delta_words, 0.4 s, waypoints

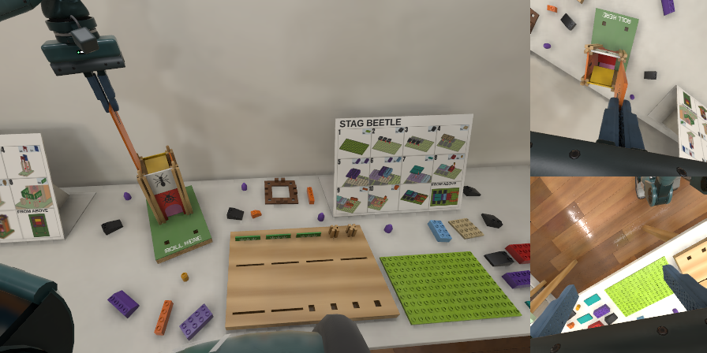R 439 301 44, 0 100 1, -96 -1 27, 110. L -325 209 466, 0 100 0, -90 0 -44, 3. Base. Camera 582, 0 66 75, 100 0 0

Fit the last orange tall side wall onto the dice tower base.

R right 0 L down 113 away 1 close 3
